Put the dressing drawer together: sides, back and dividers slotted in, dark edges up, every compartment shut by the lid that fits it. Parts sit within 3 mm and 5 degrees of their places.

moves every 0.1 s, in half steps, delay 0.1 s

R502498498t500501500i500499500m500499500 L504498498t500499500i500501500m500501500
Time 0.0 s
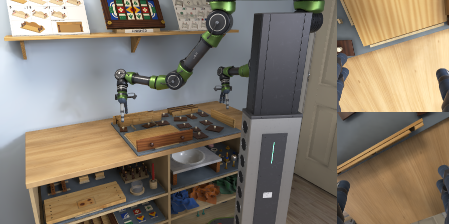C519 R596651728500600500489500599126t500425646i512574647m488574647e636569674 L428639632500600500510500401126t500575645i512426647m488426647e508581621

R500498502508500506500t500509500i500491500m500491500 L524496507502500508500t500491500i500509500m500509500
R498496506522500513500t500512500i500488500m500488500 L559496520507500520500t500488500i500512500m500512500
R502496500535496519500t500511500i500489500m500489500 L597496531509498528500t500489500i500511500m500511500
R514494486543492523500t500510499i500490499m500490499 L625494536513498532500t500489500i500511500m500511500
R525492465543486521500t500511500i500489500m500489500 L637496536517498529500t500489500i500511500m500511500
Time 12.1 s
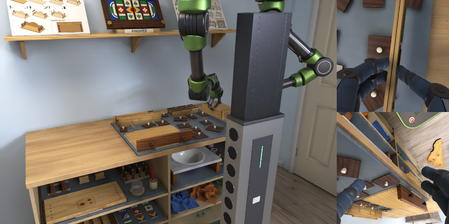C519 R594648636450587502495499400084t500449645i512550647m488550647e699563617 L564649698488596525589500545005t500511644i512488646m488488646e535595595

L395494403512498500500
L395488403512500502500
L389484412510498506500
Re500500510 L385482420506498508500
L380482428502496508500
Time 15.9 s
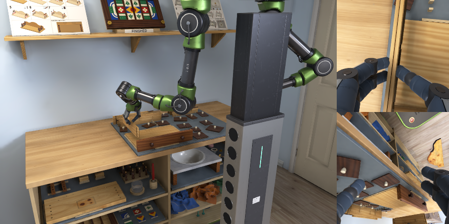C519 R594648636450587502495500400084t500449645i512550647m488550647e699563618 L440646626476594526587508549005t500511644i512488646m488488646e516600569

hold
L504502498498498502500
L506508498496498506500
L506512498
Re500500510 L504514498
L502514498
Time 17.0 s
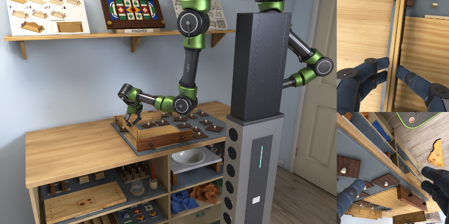C519 R594648636450587502495500400084t500449645i512550647m488550647e699563618 L440650626473593524586511550005t500511644i512488646m488488646e518600568

hold
hold
R498490506500512500500e493506542 L500522498502500496500
R496482514500526500500 L500546498504500494500
R493478522500538498500 L500566498
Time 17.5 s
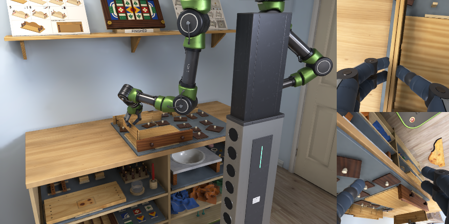C519 R593646637450587505490500401084t500449645i512550647m488550647e698563623 L440653626475594525586510550005t500511644i512488646m488488646e518600568

R491480528500544498500 L500568500
R489484530500548498500 L500556500
R491486530500548498500 L500538498t500479490i500521490m500521489
R491486530500550498500 L502520496t500493497i500507497m500508497
R491486530500550498500 Lt500501500i500499500m500499500
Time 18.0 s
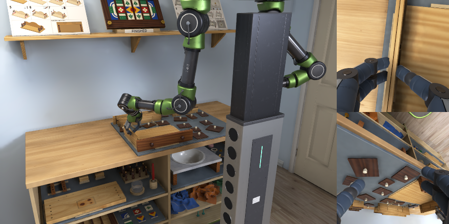C519 R592643644455587520458500409084t500449645i512550647m488550647e692571621 L440663626476594526586508550006t500511644i512488646m488488646e517600569

R491486532500550498500 Lt500502500i500498500m500498500
R491486534500550498500 Lt500503500i500497500m500497500
R489486534498552498500 Lt500503500i500496500m500496500
R489486532498552498500 L500496500t500507500i500494500m500494500
R489486532498552498500 L500472502t500507501
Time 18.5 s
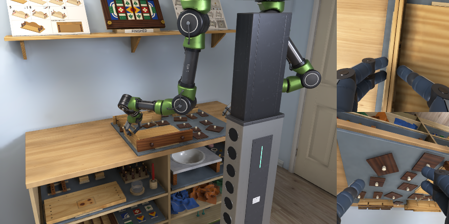C519 R590640651466588534429499430084t500449645i512550647m488550647e681580612 L440664626476594526586508550016t500516645i512483646m488483647e517600569

R489486532500550498500 L498446506500496500500t500505501
R489486534500548502500 L499438516498490498500
R489486538500548506500 L497444532496482494500
R489484542505546516500 L494452552494472490500
R490484546507542522500 L490454570492462488500
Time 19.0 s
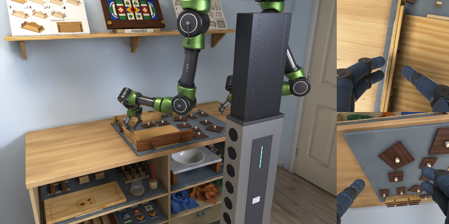C519 R588637659477587543409497458084t500449645i512550647m488550647e668588606 L440654630476595522582507557024t500521646i512480646m488480647e516600570

R490482546511540528500 L489454582492456488500
R490482548511540528500 L491454586492452486500
R490482546513542528500 L491454588494452486500
R489484544511542528500 L489454588493452484500
R491484542511542528500 L489452588495452484500
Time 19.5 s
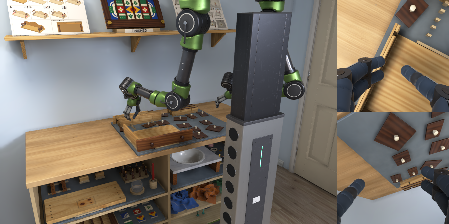C519 R585634670476578558403479488084t500449645i512550647m488550647e661591602 L437644649482598507557505582024t500521646i512480646m488480647e507597579

R491484540509540528500 L487454586495452484500
R491484538507540528500 L487452586497450484500
R491484536507542530500 L489454586499452484500
R491486534505542530500 L489454586499452484500
R493488534503540530500 L489454584501452484500
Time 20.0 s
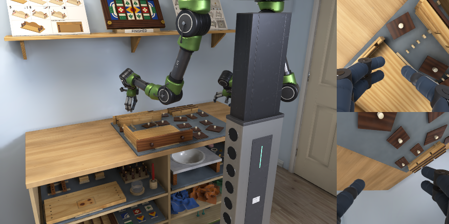C519 R583630678480570568410460514084t500449645i512550647m488550647e654594601 L434635667492600500526502596024t500521646i512480646m488480647e498592591

R493488532501540530500 L489452584501452484500
R493488528499540532500 L489452584503452484500
R493488526497540532500 L489454584505452484500
R495490524495538532500 L489454584505452484500
R495490524495538532500 L489454582507452484500
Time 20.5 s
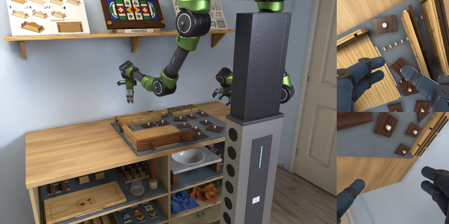C519 R581628685484567572428442538084t500449645i512550647m488550647e647596601 L432626685504600502492499600024t500521646i512480646m488480647e490584603

R495490522493538532500 L489454582508452486500
R495490522493538532500 L489456578508454486500
R497490520491538532500 L490458576508456488500
R497490518491538534500 L492460570510458490500
R497490518491538534500 L494466562510464492500
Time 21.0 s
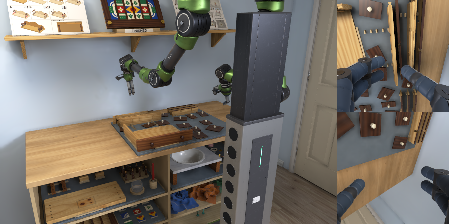C519 R580627689488568572453432556084t500449645i512550647m488550647e641597602 L430618700512599508464496593024t500521646i512480646m488480647e485575613

R497492518491536534500 L495476540506476494500
R499492518491536532500
R497492518489536532500
R497492516489536532500 L502496500502498500500
R497492516487538532500
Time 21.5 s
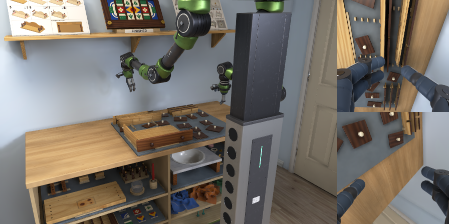C519 R579625693491570570487429569084t500449645i512550647m488550647e636598603 L429615705513598512454495589024t500521646i512480646m488480647e484573616

R497492516487538532500 L502498498
R497492518485538531500
R499492518485536531500
R499492518483536529500
R497490518481538529500
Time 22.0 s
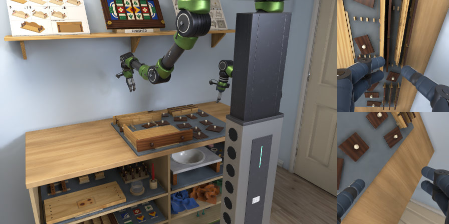C519 R578624697493576565521438575084t500449645i512550647m488550647e631599606 L429615705513598513453495588024t500521646i512480646m488480647e484573616

R497492518479538529500
R497490518479538527500
R499492518477536525500
R497490520475536525500
R497490520473536523500
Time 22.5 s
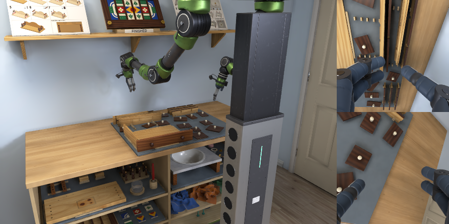C519 R577622701494585552554459573084t500449645i512550647m488550647e626600612 L429615705513598513453495588024t500521646i512480646m488480647e484573616

R497488522471536521500
R497490524471534519500
R497490524471534519500
R497490526469536519500
R495488528469536517500
